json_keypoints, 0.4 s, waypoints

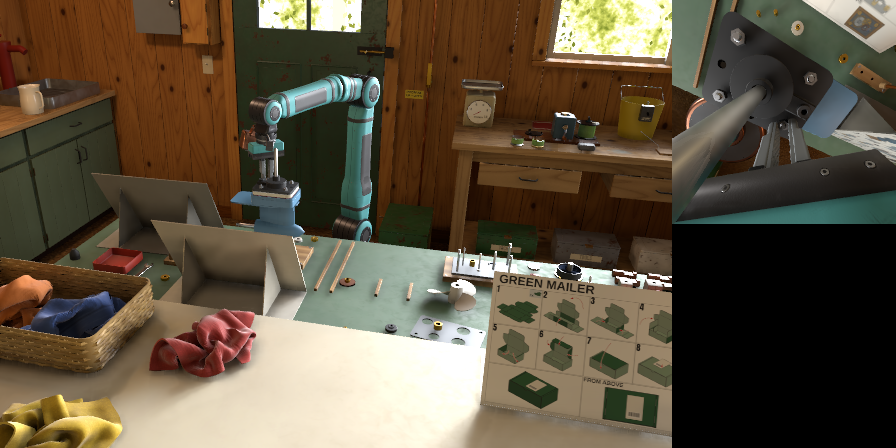R 535 -209 279, 1 0 -100, 65 -76 0, 14. Base. Camera 2325 427 967, -89 -20 -41, -22 97 2
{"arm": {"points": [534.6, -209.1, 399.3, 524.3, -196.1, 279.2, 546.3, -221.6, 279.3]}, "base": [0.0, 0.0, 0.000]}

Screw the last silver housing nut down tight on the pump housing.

{"arm": {"points": [535.2, -208.8, 399.1, 520.8, -192.4, 279.1, 549.1, -225.6, 279.1]}, "base": [0.0, 0.1, 0.000]}
